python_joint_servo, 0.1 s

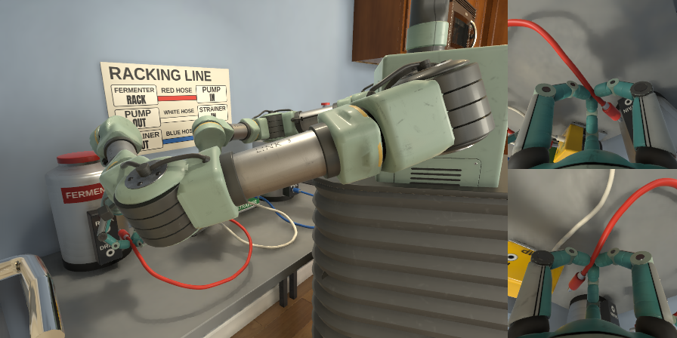R joints 78 14 -83 90 -140 115 134, 501 -13 93, 1 0 -100, 12 99 0, 7, tips 0 -12 131, 10 7 131, -9 7 131. L joints 71 27 -61 75 114 -130 -40, 593 199 108, 1 0 -100, 62 78 0, 6, tips 0 12 132, 7 -8 130, -9 -6 131. Torso joints 306. Base. Camera 140 642 410, 33 -91 -24, -94 -33 -4
right.servo_j([1.366, 0.239, -1.456, 1.569, -2.442, 2.000, 2.345])
right.gripper.move(0.007)
right.move_thumb(0.000, -0.012, 0.131)
right.move_index(0.010, 0.007, 0.131)
right.move_middle(-0.009, 0.007, 0.131)
left.servo_j([1.234, 0.466, -1.068, 1.312, 1.994, -2.270, -0.702])
left.gripper.move(0.006)
left.move_thumb(0.000, 0.012, 0.132)
left.move_index(0.007, -0.008, 0.130)
left.move_middle(-0.009, -0.006, 0.131)
torso.move(0.306)
base.move(0.000, 0.000, 0.000)

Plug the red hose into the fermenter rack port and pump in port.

right.servo_j([1.370, 0.243, -1.455, 1.578, -2.437, 2.007, 2.348])
right.gripper.move(0.000)
right.move_thumb(0.000, 0.000, 0.123)
right.move_index(-0.005, -0.003, 0.118)
right.move_middle(0.005, -0.003, 0.118)
left.servo_j([1.243, 0.467, -1.073, 1.310, 2.009, -2.277, -0.696])
left.gripper.move(0.000)
left.move_thumb(0.000, -0.001, 0.123)
left.move_index(-0.005, 0.004, 0.119)
left.move_middle(0.006, 0.004, 0.118)
